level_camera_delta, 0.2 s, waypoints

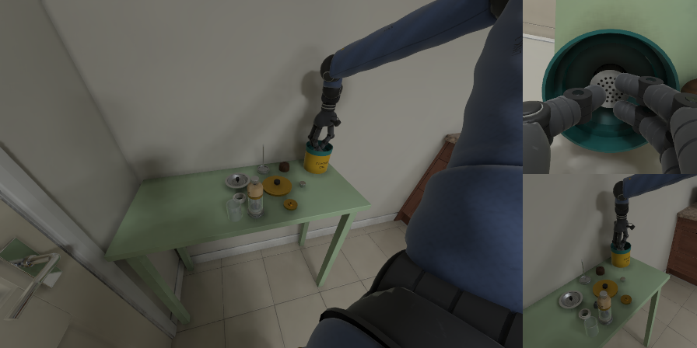R 296 404 803, 0 100 1, -94 0 -34, 7, tips 0 -16 176, 15 14 178, -15 15 178. Base. Camera 1400, 0 59 81, 100 0 0

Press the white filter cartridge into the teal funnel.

R499507501500499500504t500497501i500502501m500502501 B500500500
